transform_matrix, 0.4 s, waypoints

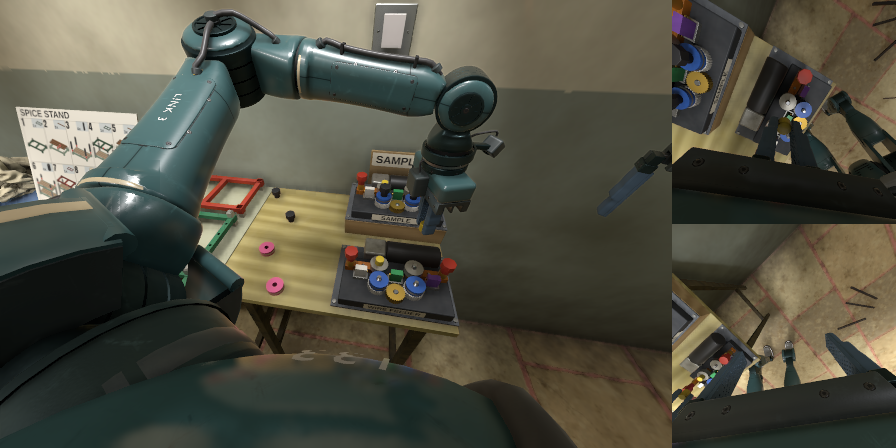R 546 -194 263, 0 0 -100, 0 -100 0, 110. L 439 86 190, 5 -5 -100, -76 -65 0, 18. Base. Camera 96 47 478, 59 42 -69, 58 -81 0
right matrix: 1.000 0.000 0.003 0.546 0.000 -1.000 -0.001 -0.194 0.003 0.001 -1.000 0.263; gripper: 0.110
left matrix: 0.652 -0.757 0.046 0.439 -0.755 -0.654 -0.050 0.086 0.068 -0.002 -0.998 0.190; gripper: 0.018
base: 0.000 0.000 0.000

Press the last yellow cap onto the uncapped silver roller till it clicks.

right matrix: 1.000 0.000 0.000 0.547 0.000 -1.000 0.000 -0.195 0.000 0.000 -1.000 0.263
left matrix: 0.651 -0.758 0.044 0.436 -0.756 -0.652 -0.053 0.077 0.069 0.001 -0.998 0.126; gripper: 0.009
